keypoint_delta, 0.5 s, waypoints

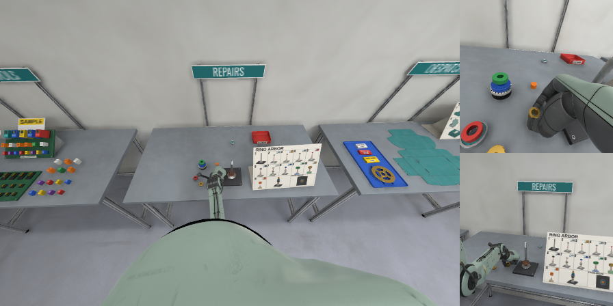R -116 932 548, -35 91 23, 51 -2 86, 11, tips 19 35 148, 21 76 150, 8 54 76, -14 51 68. Base. Head -18 51. Camera 954, 0 78 63, 100 0 0

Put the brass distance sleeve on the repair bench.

R501500499494501492505500510t500491500i498509500m500498503r500499503 B500500500
